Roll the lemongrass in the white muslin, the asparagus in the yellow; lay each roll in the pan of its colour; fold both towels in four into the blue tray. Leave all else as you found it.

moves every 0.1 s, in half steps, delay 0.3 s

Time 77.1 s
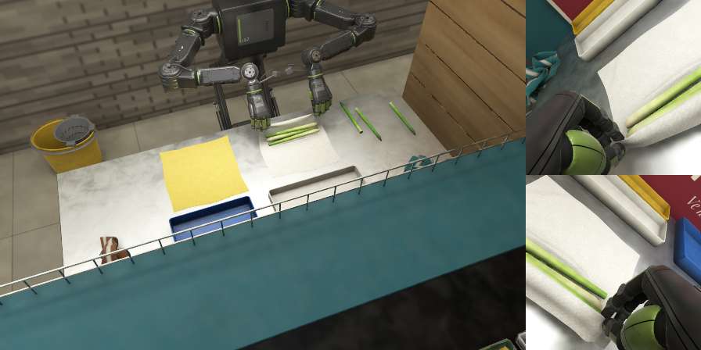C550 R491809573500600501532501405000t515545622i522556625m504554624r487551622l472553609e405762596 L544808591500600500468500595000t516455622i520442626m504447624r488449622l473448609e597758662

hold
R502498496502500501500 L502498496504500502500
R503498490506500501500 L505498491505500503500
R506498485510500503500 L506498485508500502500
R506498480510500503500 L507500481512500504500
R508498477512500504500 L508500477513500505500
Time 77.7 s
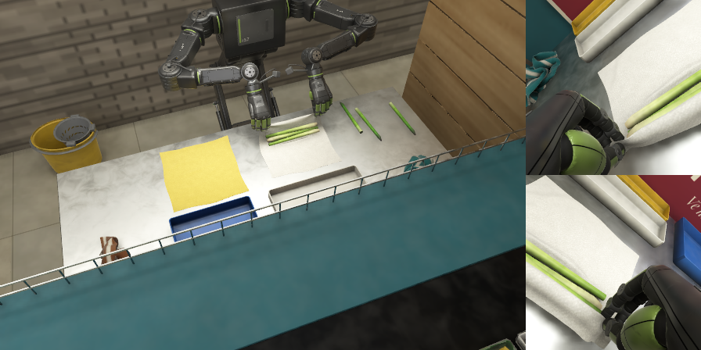C550 R491809572499600502532502405000t515545622i522556625m504554624r487550622l472553609e406762596 L544808590500600501468499595000t516455622i520442626m504447624r488449622l473448609e597758662

R507498474513500505500 L508500477513500505500
R508500475513498505500 L508502477513500505500
R508504477512498504500 L510506476513500505500
R508508477512500504500 L510508476513500505500
R508510477512500504500 L508510480513500505500
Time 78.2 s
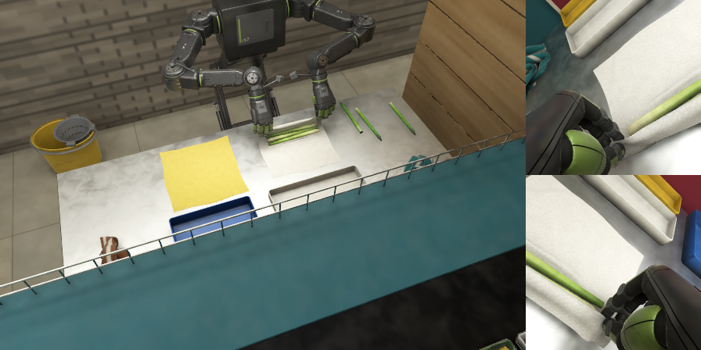C550 R493809566496599514531515406000t515546622i522556625m504554624r487550622l472553609e411761594 L546809584496599513468486594000t516455622i520442626m504447624r488449622l473448609e594757657

R508512480512500504500l500499500 L507510479512500504500
R507512481512500504500 L507512479510500503500
R507510483512500504500 L505512482510500503500
R504510484509500505500 L506510485510500503500
R505508487505500503500 L504506488507500504500
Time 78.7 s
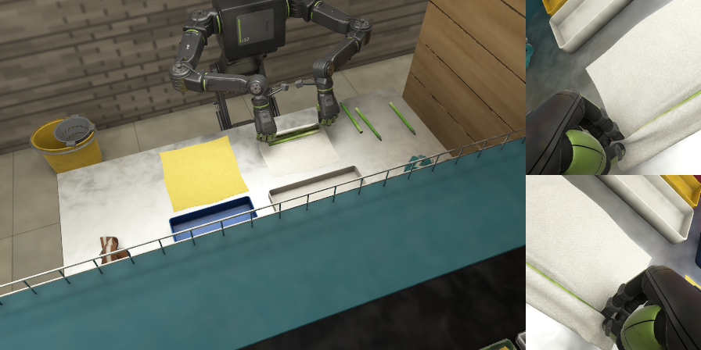C550 R495812561492597524531525408000t515546622i522556625m504554624r487550622l472553609e416761594 L548811579492597524469474592000t516455622i520442626m504447624r488449622l473448609e590758653

R503506490504500502500 L505504491505500503500
R502500496 L502502496
hold
R499496502500500500500
hold
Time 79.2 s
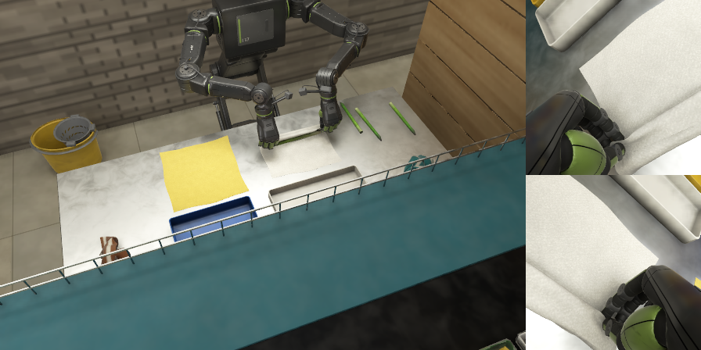C550 R496815557489594532530534411000t515546622i522557625m504554624r487550622l472552609e422762593 L550814575489594532470466589000t516455622i520442626m504447624r488449622l473448609e586759649

R499498502
R499500497 L501500498
R501502494 L503504495
R502504492 L504506493
R503506490502502501500 L502506492501500498500
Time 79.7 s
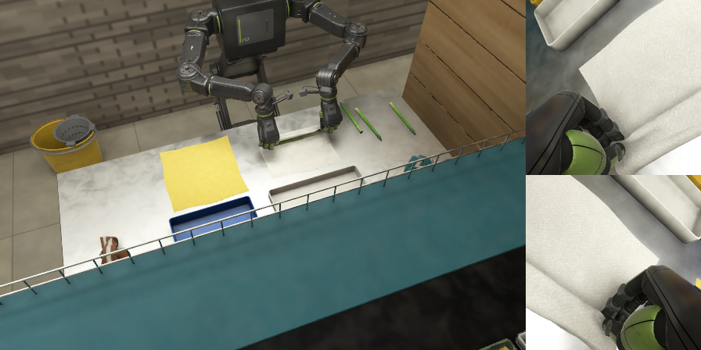C550 R496814556489594532530534411000t515546622i522557625m504554624r487550622l472552609e423762593 L550814574489594532470466589000t516455622i520442626m504447624r488449622l473448609e586759649

L501504494
R500500500500500500500
R499498502
hold
hold
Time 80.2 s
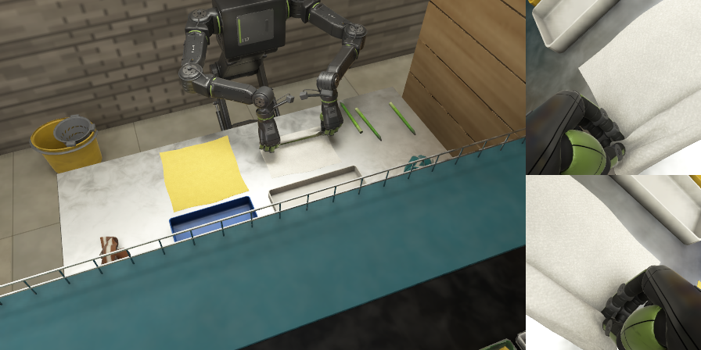C550 R497816554489594533530535411000t515546622i522557625m504554624r487550622l472552609e425763593 L550816572489594533470466589000t516455622i520442626m504447624r488449622l473448609e584760647

Rt503518491i498485494r500501500l500501500 Lt502480490i500516494m500504498l500499500
Rt501507497i499494497m501502500r500507500l499506500 Lt501492496i500508497m500497500r500493500l499494500
Rt500488502i499507500m500512501r500516500l499515500 Lt499511501i500495499m500487501r500486501l498485501
Rt500478503i499514500m500516501r500518500l500517500 Lt498522502i500488500m500484501r500483500l500482500
Rt500475503i499514500m500514501l501513500 Lt498524502i500486500m500485501r500490499
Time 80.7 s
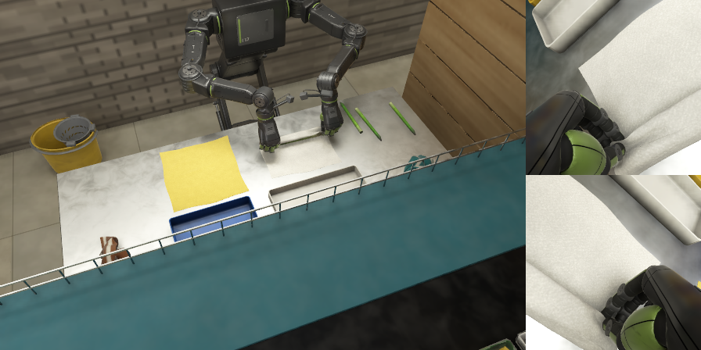C550 R497816554489594533530535411000t515546622i522557625m504554624r487550622l472552609e425763593 L550816572490594533470466589000t517455622i521442626m504447624r488449622l473448609e584760647

Rt500486501i500508500m500507500r500507500l501508500 Lt499514501i500492501m500493501r500492499l501493499
Rt500495500m500502500
hold
Ll500499500
Lt500499500
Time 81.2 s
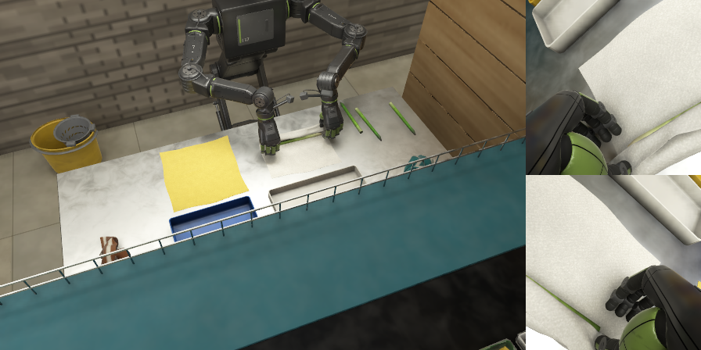C550 R497816554489594533530535411033t515523624i521571625m504571625r487570622l472572610e425763593 L550816572490594533470466589033t515477624i521429625m504429625r487431621l472428609e584760647

hold
hold
R498490499496500498500 L500490500497498501500
R497482496495500497500 L504482497494498499500
R497470492490500497500 L505470494490500497500
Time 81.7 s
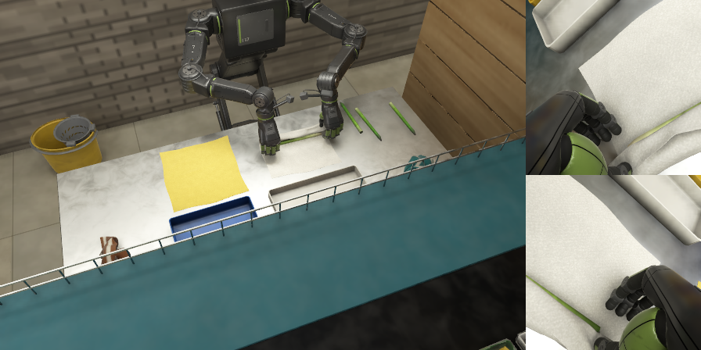C550 R497816554489594533530535411034t515522624i521571625m504571625r487572622l472574610e425763593 L550816572490594533470466589034t515477624i521429626m504429625r487428621l472427609e584760647

R499464488487500495500 L506464489487500495500
R503466481483500493500 L507466481485500494500
R505472473480500494500 L508472475482500495500
R505476469480500494500 L509478471480500494500
R506482467483500493500 L509482469481500493500
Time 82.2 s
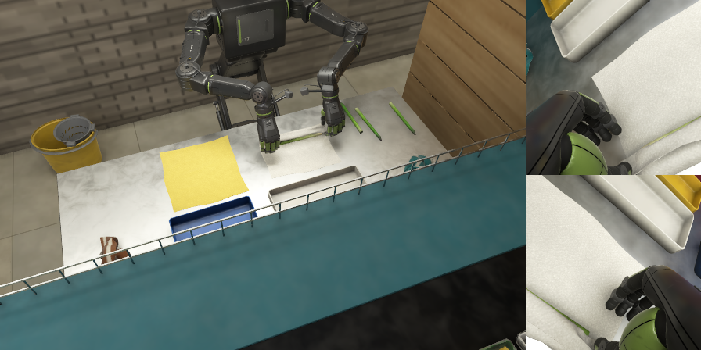C550 R497809550493597523531524408034t515522624i521571625m504571625r487572622l472574610e422760593 L552809569492597523468475592033t515477624i521429626m504429625r487428621l472427609e585757648

R505486473485500494500 L507486474485500494500
R504490484488500496500 L504490484488500496500
R503494495 L501494494
L500496500
hold
